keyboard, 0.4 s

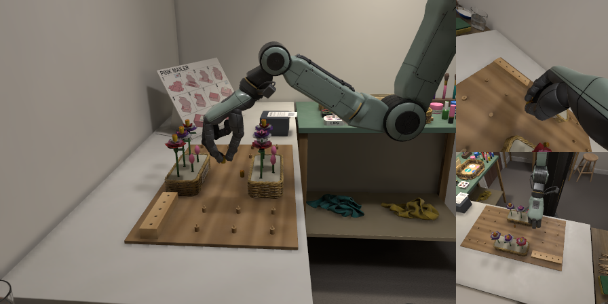R -24 342 938, -1 100 0, -100 -1 9, 3, tips 20 45 148, 31 67 149, 8 68 150, -14 50 70. Base. Camera 1261, -1 34 94, 100 4 0

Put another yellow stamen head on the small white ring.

> d58 r58 w30 x3
